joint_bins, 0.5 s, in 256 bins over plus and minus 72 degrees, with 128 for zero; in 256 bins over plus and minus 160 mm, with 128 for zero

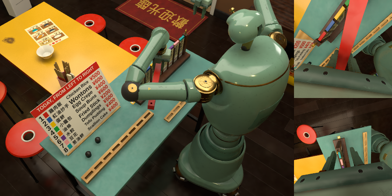R joints 124 31 -98 87 -110 119 -90, 519 -161 1126, 0 -1 -100, -97 -25 0, 44. L joints 102 63 -70 130 157 -136 -106, 363 262 1076, 0 1 -100, -72 -69 0, 29. Torso joints 297. Base. Camera -372 894 2119, 47 -36 -80, -60 -80 1

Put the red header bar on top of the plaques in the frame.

128 128 128 128 128 128 128 102 126 85 124 103 118 127 108 0 128 128 128 128
